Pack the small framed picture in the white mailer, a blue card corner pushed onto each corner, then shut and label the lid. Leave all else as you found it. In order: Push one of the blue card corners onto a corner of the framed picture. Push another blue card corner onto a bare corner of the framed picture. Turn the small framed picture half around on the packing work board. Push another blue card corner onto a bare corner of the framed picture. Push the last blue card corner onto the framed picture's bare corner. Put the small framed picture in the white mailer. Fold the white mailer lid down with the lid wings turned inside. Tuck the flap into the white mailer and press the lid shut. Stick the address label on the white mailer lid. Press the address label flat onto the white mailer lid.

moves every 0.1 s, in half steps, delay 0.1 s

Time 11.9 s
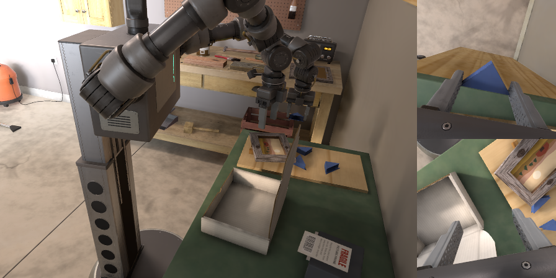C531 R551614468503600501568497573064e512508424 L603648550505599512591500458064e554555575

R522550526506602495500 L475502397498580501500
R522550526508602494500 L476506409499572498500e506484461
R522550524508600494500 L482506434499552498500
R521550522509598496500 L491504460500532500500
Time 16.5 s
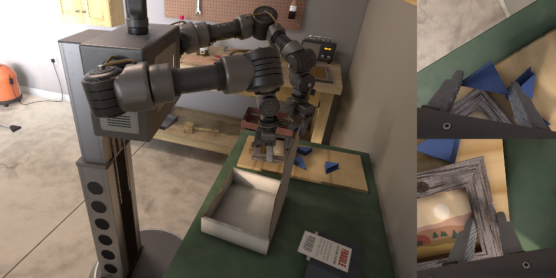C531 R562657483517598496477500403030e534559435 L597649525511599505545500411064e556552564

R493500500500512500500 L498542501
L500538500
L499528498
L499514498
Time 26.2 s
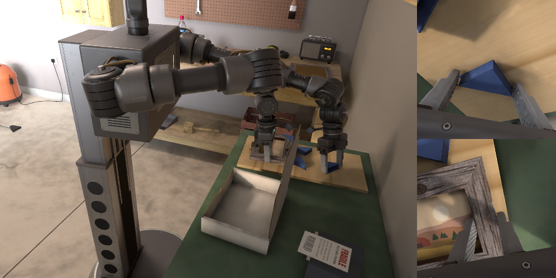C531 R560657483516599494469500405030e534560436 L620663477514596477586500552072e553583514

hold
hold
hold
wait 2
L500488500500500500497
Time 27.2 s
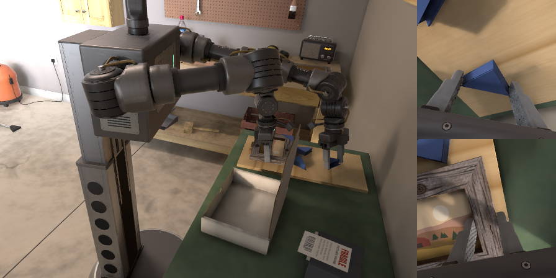C531 R560657483516599494469500405030e534560436 L620656477514596477585500552064e554579517

R498498501 L463460534498502501500
L450470551
L434482565
L420490578500502500500e495502647
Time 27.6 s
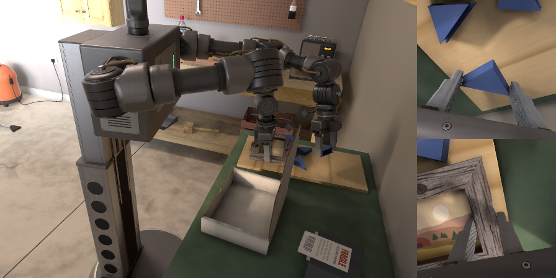C531 R560657483516599494469500405030e534560436 L612648485514596476586500551065e559575540

L412494583e485486639
Re500492500 L406496585e481478627
L403500588500502503500e471484620
L406502585
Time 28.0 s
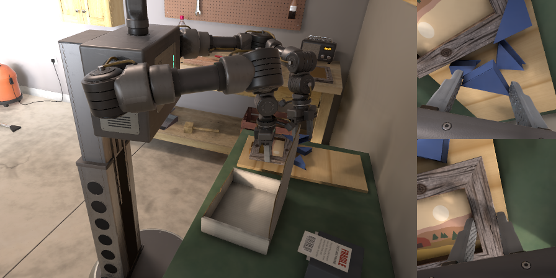C531 R560657483516599494469499405030e534559436 L594646502515596476586499550065e557573570

R500498500 L407508587500502503500
L407510587500502503500
L406512588
L410512583500502503500
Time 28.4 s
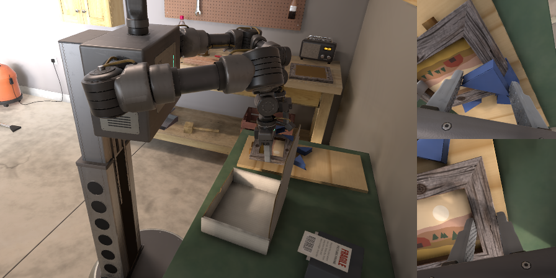C531 R560657483516599494469499405030e534559436 L575647521515596475587499549065e548574593

L413518578
L430528563500502503500
L461540535e469514532
L485546513
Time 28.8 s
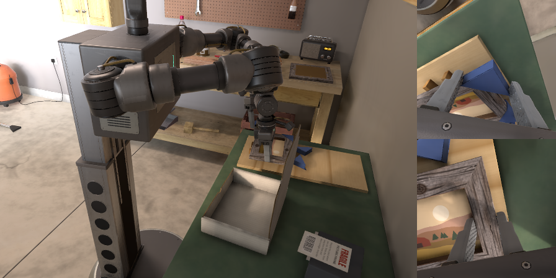C531 R560657483516598494469499405030e534559436 L559652536515595474588499548065e536576610

L496542501
L499528498
L498512501
L498502501
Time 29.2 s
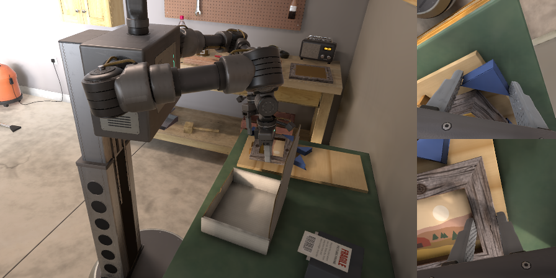C531 R560657483516599494469499405030e534559436 L558659536514596474588500548065e534580612

hold
hold
hold
hold
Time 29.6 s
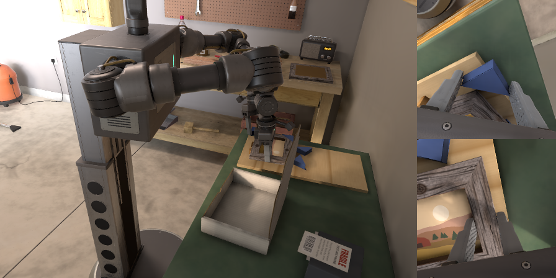C531 R560657483516598494469499405030e534559436 L558659537514596474588500548065e534580612

L500498497
hold
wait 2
L501498494500498500500
L503498488500496500500
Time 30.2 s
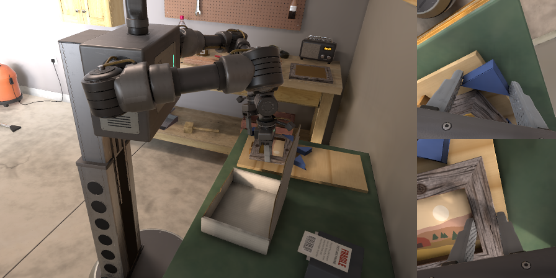C531 R560657483516598494469499405030e534559436 L558659536514596474588500548065e534580611

L503498488500496500500
L503498490
L501494494
L499492496
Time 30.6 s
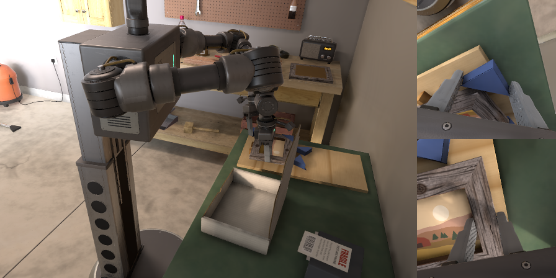C531 R560657483516599494469499405030e534559436 L559659534514596475586500550065e536580609

R498498501 L500494493
L503498490
L503502490492500496500
L501504494484500492500
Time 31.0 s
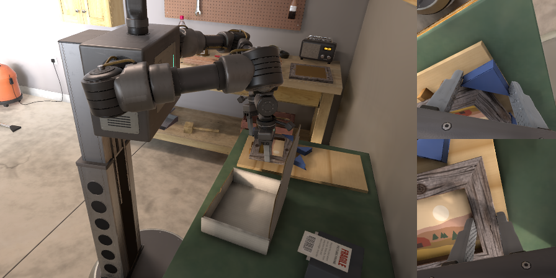C531 R560657483516598494469499405030e534559436 L559658533515596475586500550065e537580608

L499502496483500490500
L501500494487500492500
R501498502 L503500488492500496500
L504500485
